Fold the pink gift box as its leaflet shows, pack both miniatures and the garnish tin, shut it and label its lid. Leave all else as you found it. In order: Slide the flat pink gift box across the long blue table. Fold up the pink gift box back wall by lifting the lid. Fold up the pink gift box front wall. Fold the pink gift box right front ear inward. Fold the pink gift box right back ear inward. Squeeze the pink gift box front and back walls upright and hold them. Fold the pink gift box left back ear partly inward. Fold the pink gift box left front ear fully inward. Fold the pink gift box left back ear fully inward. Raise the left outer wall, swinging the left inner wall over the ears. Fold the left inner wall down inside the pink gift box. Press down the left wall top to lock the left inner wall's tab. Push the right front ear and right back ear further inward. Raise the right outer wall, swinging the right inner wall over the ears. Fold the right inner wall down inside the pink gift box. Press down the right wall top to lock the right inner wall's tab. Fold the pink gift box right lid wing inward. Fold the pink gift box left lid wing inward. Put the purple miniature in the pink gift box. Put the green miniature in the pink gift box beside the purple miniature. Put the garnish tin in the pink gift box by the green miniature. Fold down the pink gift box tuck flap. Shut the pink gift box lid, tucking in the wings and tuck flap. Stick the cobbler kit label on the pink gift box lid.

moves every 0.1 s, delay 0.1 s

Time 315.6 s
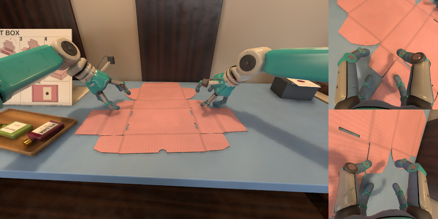C532 R541562376466576555550465579069t500459623i541500623m500541623r459500623e591507282 L456563371551580531586450488079t500547623i546500623m500454623r454500623e420519282 E502531

R500500499 L500500499
R500501499 L500501499
R500501499
hold
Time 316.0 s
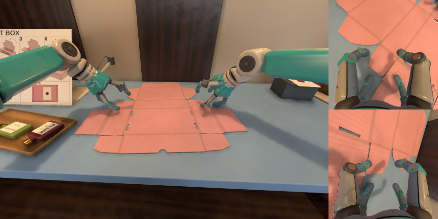C532 R541563376466576555550465579069t500459623i541500623m500541623r459500623e591507282 L456563371551580531586450488079t500547623i546500623m500454623r454500623e420519282 E502531

L500499499
hold
Rr499500500
hold
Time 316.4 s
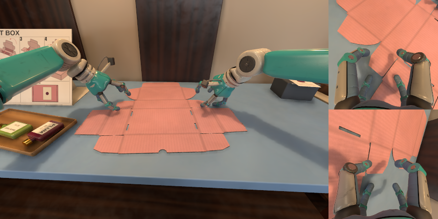C532 R541563376466576555550465579069t500459623i541500623m500541623r459500623e591507282 L456563371551580531586450488079t500547623i546500623m500454623r454500623e420519282 E502531

R500499499
hold
R500500499r498500500
hold
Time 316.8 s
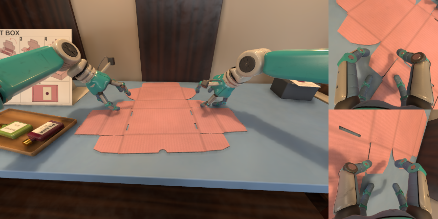C532 R541563376466576555550465579069t500459623i541500623m500541623r459500623e590507282 L456563371551580531586450488079t500547623i546500623m500454623r454500623e420519282 E502531

hold
Rr497500500 L500500499
L500502499
hold
Rr496500501
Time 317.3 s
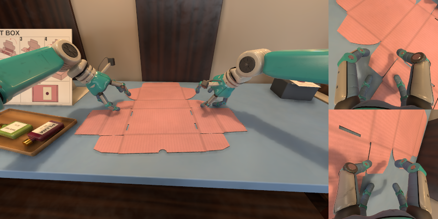C532 R541563376466576555550464579069t500459623i541500623m500541623r460500623e590507282 L456564371551580531586450488079t500547623i546500623m500454623r454500623e420519282 E502531

hold
hold
R500499499r496500501 L500500500
L500502500
Rr495500501
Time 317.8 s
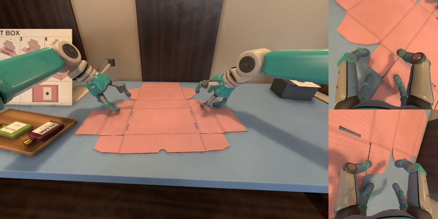C532 R541563376466576555550464579069t500459623i541500623m500541623r459500623e590507283 L456564371551580531586450488078t500547623i546500623m500455623r454500623e420519282 E502531

Lm500497501
Rr495500500
hold
R500500498 L501501497m500496501
R500501494 L505501490
R500501487 L509502482m500496501
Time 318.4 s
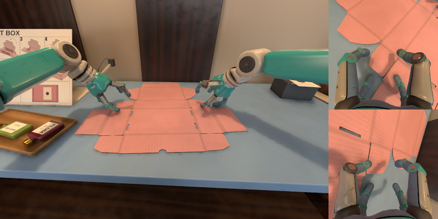C532 R541563376466576555550464579069t500459623i541500623m500541623r459500623e591507282 L456564371551580532586450488078t500546623i546500623m500455623r454500623e420519282 E502531

R502501477499497500500e521502491 L510502475499501500500m500495501
R504501470498493500500r494500501 L510502473499503500500
R505501467498492499500 L509503472499504500500
R505501467499492499500 L509503472498503500500
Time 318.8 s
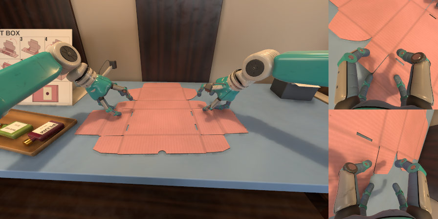C532 R542563366463577552544465583069t500459623i541500623m500541623r459500623e601508277 L460564361551580531586451485079t500546623i546500623m500454624r454500623e418529273 E502531

R505501467499492500500 L508504471498503499500m500495500
R505501466498491500500 L508504471498503499500
R506502466498491499500 L508504471498503500500
R506502467498492500500r493500501 L508504472499504500500
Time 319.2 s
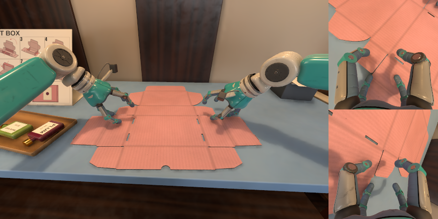C532 R544563353458578547533465588069t500459623i541500623m500541623r459500623e612509270 L463564350552581528585451481079t500546623i546500623m500454623r454500623e417535266 E502531

R506502467498492500500 L507504471498504499500
R507502466498492499500 L507504471498503499500
R507502466498492499500e520493485 L507504471498503500500m500494500
R507502466498492499500 L507504471498503500500
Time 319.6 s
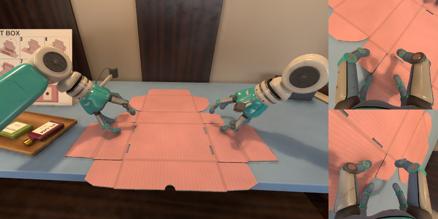C532 R547563339454579541522466591069t500459623i541500623m500541623r460500623e620507264 L466564339553581525585452477078t500546623i546500623m500454623r454500623e416540258 E502531

R507502466498491500500r492500500 L507504471498503499500e495509482
R507502466498491500500 L507504471498504499500
R507502467498492499500r491500500 L507504471498504500500m500493501
R506502469498493499500 L506504473498503500500
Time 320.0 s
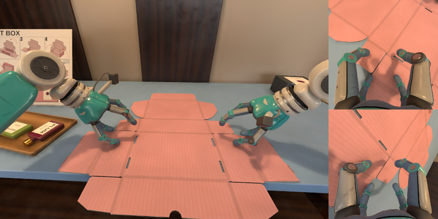C532 R549563327451580534511467594069t500459623i541500623m500541623r459500623e626504259 L468564329554581523584452473079t500546623i546500623m500454623r454500623e415542253 E502531

R504502479499495500500 L504504482
hold
R500502497 Lm500493501
L500504497
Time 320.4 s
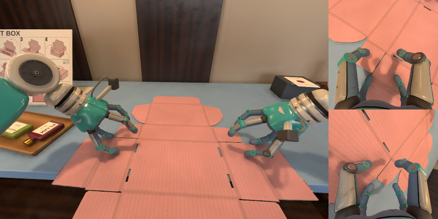C532 R551564319449580531504467594069t500459623i541500623m500541623r459500623e630503255 L470564322554582521583453471079t500546623i546500623m500454623r454500623e414544249 E502531

R499499497 L500502498
R493487494502501502500r491500501 L500493501
R484475490506503505500r492500501 L499483505498500498500
R472477481511504508500r501500500 L498475509499500497500m500498500
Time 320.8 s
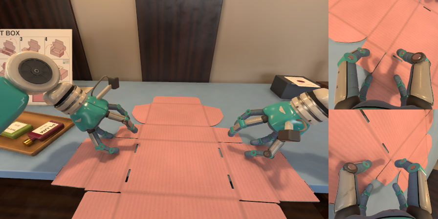C532 R550562318449580531505466594069t500459623i541500623m500541623r454500623e630502254 L470563322554582520583453471082t500546623i546500623m500451624r454500623e414544250 E502531

R463489472514505510500r506500500 L497476511499500495500m500504499
R459495469516506512500r507500500 L496484515498499490500m500505499
R458495470517506512500 L494491518498499486500
R459495470518506512500 L492494520498499484500
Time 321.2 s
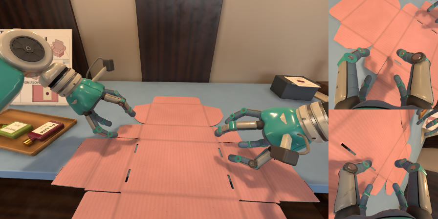C532 R533555307441562552519448583069t500459623i541500623m500541623r456500624e625522239 L469554329563576518577442473081t500546623i546500623m500451623r454500623e415541256 E502531

R460496472517506511500 L492496521498499483500m500501500
R465502478513505508500 L492497521498499483500m500501500
R470510486509504505500 L492497522498498483500
R476518493505502503500 L492498522498498483500
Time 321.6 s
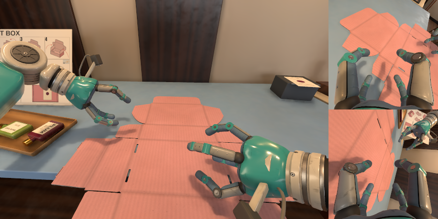C532 R517555297438540568534436569069t500459623i541500623m500541623r458500624e608541220 L466553338579558517561424477080t500546623i546500623m500453623r454500623e416538260 E502531

R482520497503500501500 L493498522498499484500
R490514498507499500500 L492498522497499484500
R497506496512500499500 L493499522497499484500
R500503494513500499500t500499500r500500499 L497503517498499487500
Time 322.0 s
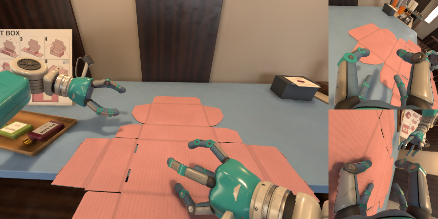C532 R510561295438532572535430562068t500460623i541500623m500541623r459500624e600546212 L463552348591537517540410481080t500546623i546500623m500453623r454500623e417533268 E502531

R501503495513500499500 L502509513499499490500
R501503497508500499500t500496500 L505513511499499492500
R501502499503500499500r499500500 L507513509499499493500
Rt500495500 L515508504
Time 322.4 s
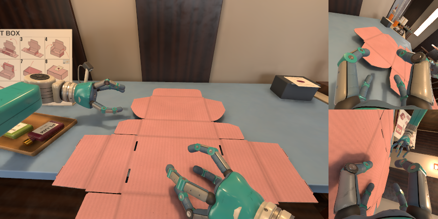C532 R510562294439522576535421551067t500461623i541500623m500541623r459500623e597547205 L464556354596523517526405483080t500546623i546500623m500453623r454500623e420527275 E502531

Rt500494501r498500500 L523502500500500499500
L527499498
Rt500493501 L527499498
L526499498
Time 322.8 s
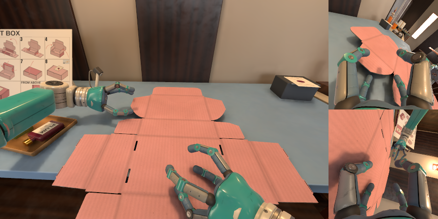C532 R510562294439522576535421551067t500461623i541500623m500541623r460500623e597547205 L474557354596521517524404483080t500546623i546500623m500453623r454500623e426528275 E502531

R501501500499500500500t500493501r497500501 L525499498
R501498505494500500500t500492501 L515499498
R501494509488500500500 L505499499
R502492512485500500500r499500500e516493539
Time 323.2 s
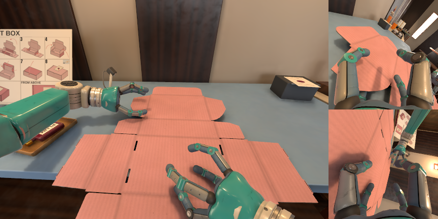C532 R510561295439526574535424555071t500457624i541500623m500541623r458500624e600546211 L482557353596521517524404483080t500546623i546500623m500453623r454500623e429529274 E502531

R501492512486500500500t500497500r501500500e513492536
R501500507492500500500t500503500e507495521
R500508502t500505500 L500497499501500500500
R501513501 L500495496504500500500
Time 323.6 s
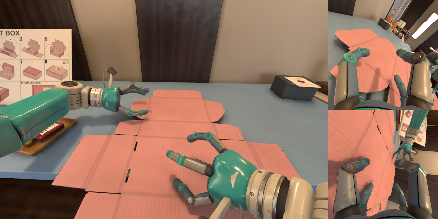C532 R510561299438537569535434567074t500454624i541500623m500541623r458500624e603544220 L482557353596521517524404484080t500546623i546500623m500453623r454500623e429529274 E502531

R501514501t500502499i497500499m500497499r502500499 L500492495507500500500
R500514501t500507498i489500498m500489498r509500498 L499494496506500500500m500503500
Rt500508498i485500497m500485497r511500497
Rt500504500i492500499m500492499r503500500 L500499500m500505500
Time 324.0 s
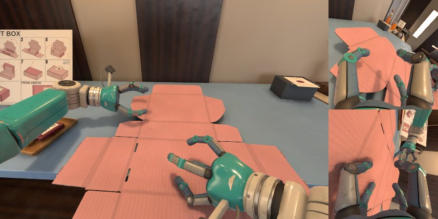C532 R511562300439536570535433565063t500463622i538500623m500539623r466500622e602544221 L482555352596520519524406476083t500546623i546500623m500450623r454500623e429532271 E502531

R500508499498500501500t500498501i500500501m500500501r494500502
Rt500494501i506500501m500505501r489500503 Lm500505500
Rt500493501i506500501m500506501r488500502 Lm500505500
R499507499t500492502i506500501m500506501r487500503 L500497499501501499500t500496500i496500500m500502500r504500500
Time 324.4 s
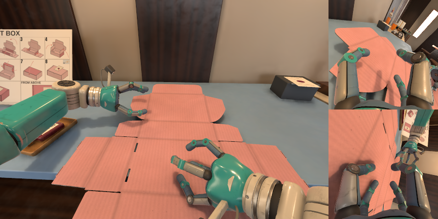C532 R511563299439537570534433566051t500468621i533500622m500533622r475500620e603544220 L482555352596520519524406476081t500546623i546500623m500452623r454500623e429532271 E502531

R499508499m500505501r486500503 L501490491507504499500t500495500i495500500m500501500r505500500
R500510499i504500500 L503483483513507498500t500495500i495500500m500499500r505500500
Rt500492501m500503500r486500502 L504481479516509498500t500495500i495500500r505500500
Ri502500500 L504480479516509498500t500495500i495500500m500501500r505500500
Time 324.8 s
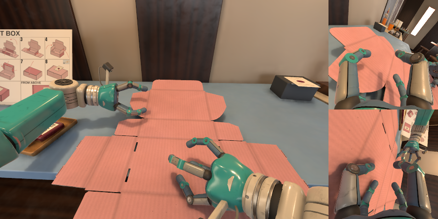C532 R511563300439537570534433566058t500467622i538500623m500538623r474500621e602544220 L483552348597516516521408466080t500542623i543500623m500449623r457500623e429534269 E502531

L504480478516509498500t500498500i498500500m500501500r502500500
L503481476517509499500t500492499i488500498m500517500r512500498
Rr484500503 L501484473517509501500t500481494i472500491m500537495r528500491
L500487471516508503500t500470487i458500479m500554484r542500479
